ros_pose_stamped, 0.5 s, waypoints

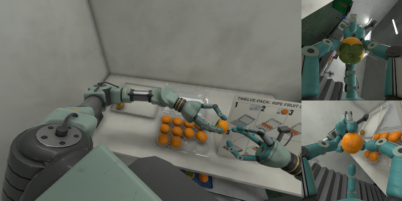R 459 -41 210, 0 100 -1, 4 -1 -100, 59, tips 0 -38 139, 33 19 139, -32 19 139. L 459 13 211, 10 -99 -12, 84 2 54, 49, tips 0 32 146, 29 -17 146, -28 -17 146. Base. Head 39 46. Camera 89 50 624, 54 44 -72, 62 -78 0
right_pose: {position: {x: 0.4593, y: -0.0410, z: 0.2097}, orientation: {x: -0.709, y: -0.014, z: -0.016, w: 0.705}}
right_gripper: {position: 0.0590}
right_thumb: {thumb_x: 0.0000, thumb_y: -0.0378, thumb_z: 0.1393}
right_index: {index_x: 0.0326, index_y: 0.0186, index_z: 0.1394}
right_middle: {middle_x: -0.0321, middle_y: 0.0187, middle_z: 0.1395}
left_pose: {position: {x: 0.4588, y: 0.0129, z: 0.2109}, orientation: {x: 0.639, y: 0.391, z: -0.287, w: 0.597}}
left_gripper: {position: 0.0493}
left_thumb: {thumb_x: 0.0000, thumb_y: 0.0325, thumb_z: 0.1461}
left_index: {index_x: 0.0288, index_y: -0.0166, index_z: 0.1462}
left_middle: {middle_x: -0.0277, middle_y: -0.0165, middle_z: 0.1462}
base: {forward: 0.0000, left: 0.0000, turn_left: 0.000}
head: {pan: 0.674, tilt: 0.799}

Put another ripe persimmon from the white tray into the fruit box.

right_pose: {position: {x: 0.4599, y: 0.0064, z: 0.2105}, orientation: {x: -0.709, y: -0.017, z: -0.012, w: 0.705}}
right_gripper: {position: 0.0592}
right_thumb: {thumb_x: 0.0000, thumb_y: -0.0380, thumb_z: 0.1394}
right_index: {index_x: 0.0325, index_y: 0.0187, index_z: 0.1395}
right_middle: {middle_x: -0.0325, middle_y: 0.0183, middle_z: 0.1394}
left_pose: {position: {x: 0.4589, y: 0.0132, z: 0.2110}, orientation: {x: 0.639, y: 0.391, z: -0.287, w: 0.597}}
left_gripper: {position: 0.0346}
left_thumb: {thumb_x: 0.0000, thumb_y: 0.0278, thumb_z: 0.1447}
left_index: {index_x: 0.0225, index_y: -0.0134, index_z: 0.1448}
left_middle: {middle_x: -0.0223, middle_y: -0.0123, middle_z: 0.1448}
head: {pan: 0.673, tilt: 0.798}
